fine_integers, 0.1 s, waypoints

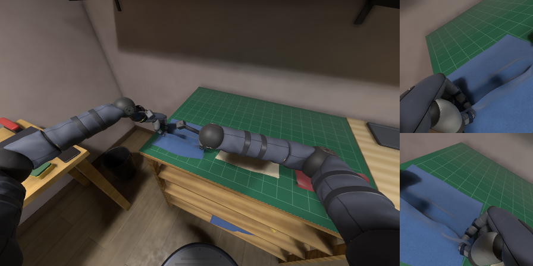R 524 -10 825, 6 22 -97, 94 -33 -2, 0, tips 15 41 123, 16 56 124, 7 45 62, -10 43 56, -22 42 51. L 609 170 824, -12 -17 -98, -87 49 2, 0, tips 15 -40 123, 17 -55 124, 7 -46 62, -10 -43 56, -22 -42 51. Base. Head 0 45. Camera 131 0 1304, 71 0 -71, 0 -100 0
52397,-992,82499,-24325,-17251,-2645,0,1525,4117,12319,1623,5600,12402,672,4498,6230,-1001,4320,5585,-2243,4220,5083,60898,17031,82350,14853,-25479,1261,0,1539,-3996,12305,1654,-5486,12443,656,-4558,6220,-1037,-4317,5590,-2185,-4166,5093,0,0,0,16,7871

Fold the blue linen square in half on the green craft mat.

52424,-993,82976,-24454,-17255,-2708,0,1545,4580,12169,1656,5077,12203,667,4499,6262,-1013,4262,5628,-2167,4143,5162,60918,17052,82951,14848,-25425,1236,0,1608,-4498,12091,1720,-4898,12235,654,-4567,6206,-1076,-4283,5535,-2146,-4187,5147,0,0,4,34,7867
